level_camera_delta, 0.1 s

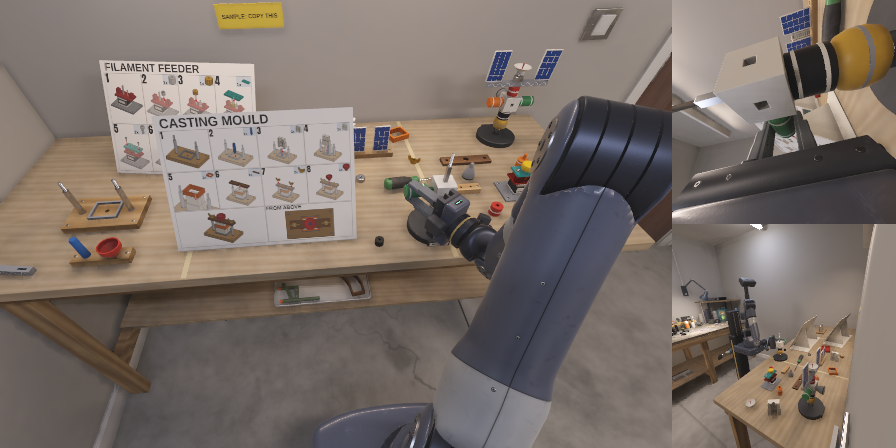R 171 483 546, -60 -4 80, 0 100 5, 28. Base. Head -5 47. Camera 1510, 0 73 68, 100 0 0

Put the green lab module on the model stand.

R503500501500500500472 B500500500 E500500
